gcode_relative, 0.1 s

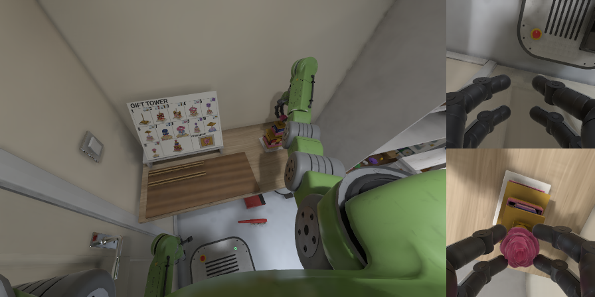R 621 -481 1080, 0 0 -100, 95 32 0, 25, tips 18 -21 145, 18 20 145, -18 21 145, -18 -22 145. L 196 191 690, 0 0 -100, -98 -20 0, 21, tips 18 18 146, 18 -18 147, -18 -18 147, -18 18 147. Base. Head -14 53. Camera 103 -18 1621, 58 -14 -80, -24 -97 0

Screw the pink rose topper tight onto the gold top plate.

T1 G91 G1 X0.3 Y0.4 Z-0.1 A0.0 B0.1 C-11.7 S9.6
T2 G91 G1 X0.0 Y0.0 Z0.0 A0.0 B0.0 C0.0 S20.7
